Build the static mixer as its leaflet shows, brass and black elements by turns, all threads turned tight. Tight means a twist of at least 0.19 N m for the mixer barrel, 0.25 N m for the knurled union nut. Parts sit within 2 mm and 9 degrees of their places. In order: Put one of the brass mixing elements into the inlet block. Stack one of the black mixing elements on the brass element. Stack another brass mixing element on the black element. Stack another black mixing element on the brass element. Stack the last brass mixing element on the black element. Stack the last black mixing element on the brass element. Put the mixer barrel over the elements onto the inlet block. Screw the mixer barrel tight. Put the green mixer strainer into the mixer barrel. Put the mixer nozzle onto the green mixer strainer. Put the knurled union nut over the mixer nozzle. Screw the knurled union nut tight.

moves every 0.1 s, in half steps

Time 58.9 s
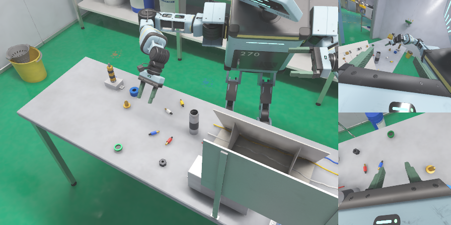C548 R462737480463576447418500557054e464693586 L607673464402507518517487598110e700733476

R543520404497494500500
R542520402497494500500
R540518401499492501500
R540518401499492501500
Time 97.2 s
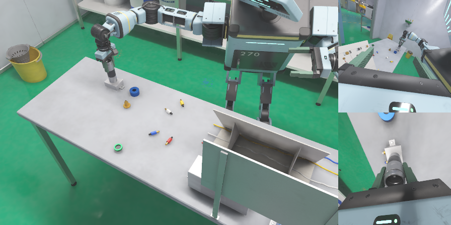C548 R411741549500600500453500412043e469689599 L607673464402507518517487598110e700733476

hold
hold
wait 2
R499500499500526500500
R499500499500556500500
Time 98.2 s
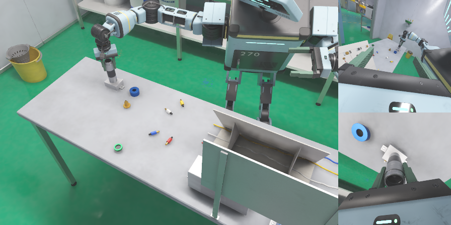C548 R411741549500600500402500481043e469689599 L607673464402507518517487598110e700733476

R500500500500614497500e500502500
R500500500500614497500
R500500500500612497500
R500500500500612497500e500500497
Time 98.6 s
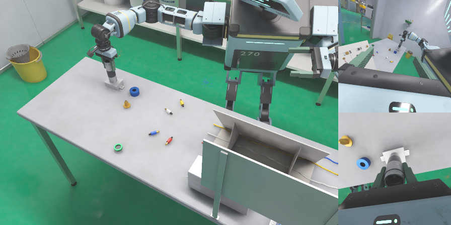C548 R411741549499600500422499562043e469688600 L607673464402507518517487598110e700733476

R500500500500612497500
R501500499500612497500
R501500499500614497500e500502500
R501500499500612497500
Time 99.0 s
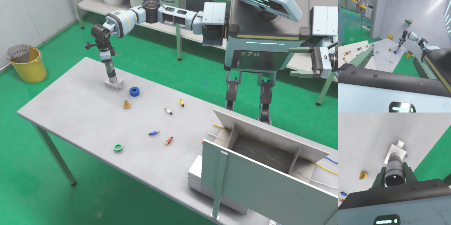C548 R411741549499600501496499600043e469688600 L607673464402507518517487598110e700733476

R501500499500610497500
R501500499499612499500
R501500499499612499500e500502500
R500500497499612499500
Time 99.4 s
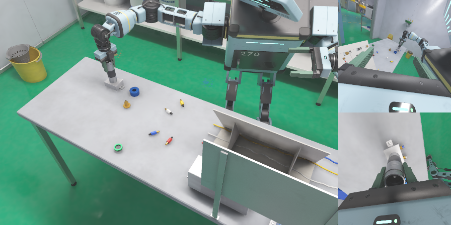C548 R411741549500600501572500569043e469687599 L607673464402507518517487598110e700733476

R500500497499612499500
R500500497499610499500e501500501
R500500497499612499500
R500500497499610499500
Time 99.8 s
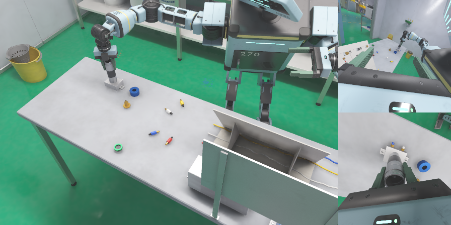C548 R411741549500600500600500492043e469687599 L607673464402507518517487598110e700733476

R500500497499590499500
R500500497499566499516e499502499
R500498497499538499500
R500500500499510499500
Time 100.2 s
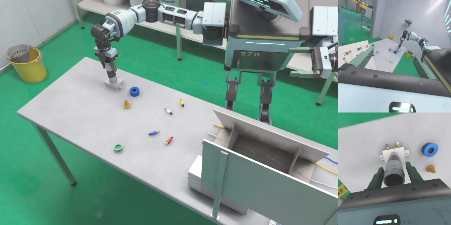C548 R411741549500600500588500452059e469686599 L607673464402507518517487598110e700733476

R500500500500476500500
R500500500500446500500
R500500500500418500500
R499500501500398500500e500506500
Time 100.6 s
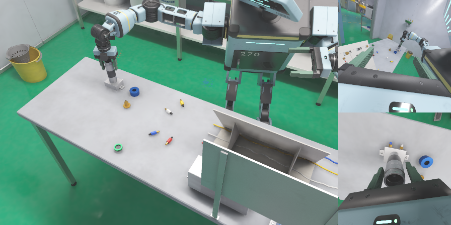C548 R411741549500600500600500498059e469686599 L607673464402507518517487598110e700733476

R499500501500390500500
R500500500499388501500
R500500500499388501500e502506504
R501500501499388501500
